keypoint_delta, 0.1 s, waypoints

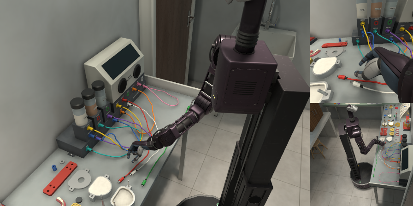R -104 930 767, -49 74 -45, -67 1 74, 10, tips 13 23 104, 13 55 105, 6 36 62, -8 34 55, -18 33 50. Base. Camera 1012, 0 62 79, 100 0 0

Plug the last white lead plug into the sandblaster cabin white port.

R532528491510511508505511516t500499500i500500500m500500500r500500500l500500500 B500500500
